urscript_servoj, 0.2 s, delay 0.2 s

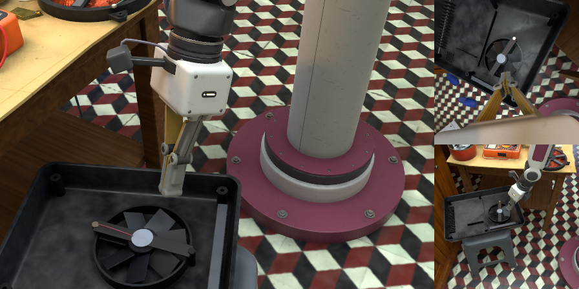R joints 6 78 93 -5 -12 -147, 598 -53 512, 35 -2 -94, -52 -84 -18, 0. Camera 955 206 1002, -64 -34 -69, -47 88 1
servoj([0.0992, 1.3691, 1.6183, -0.0870, -0.2066, -2.5668])
rq_move(255)

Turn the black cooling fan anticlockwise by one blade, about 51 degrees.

servoj([0.1009, 1.3880, 1.5881, -0.0033, -0.1920, -2.6145])
